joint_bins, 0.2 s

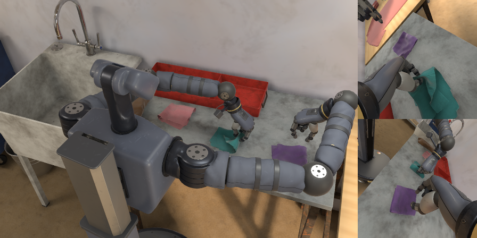R joints 83 75 -73 77 123 -97 -84, 466 -447 152, 0 0 -100, -1 100 0, 15, tips 15 26 124, 15 68 126, 7 44 75, -10 40 66, -22 39 60. L joints 85 -9 -93 67 94 -59 -16, 468 -212 41, 0 16 -99, 1 99 16, 0, tips 17 -40 123, 18 -55 124, 7 -45 63, -10 -43 56, -22 -42 51. Torso joints 606. Base. Camera -539 -555 1141, 62 38 -68, 48 -88 -6

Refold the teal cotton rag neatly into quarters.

128 128 128 127 128 127 127 40 128 128 128 128 128 128 128 128 128 128 128 128 128 128 128 125 119 126 116 127 127 125 0 128 128 128 128 128 128 128 128 128 128 128 128 128 128 128 128 128 128 128
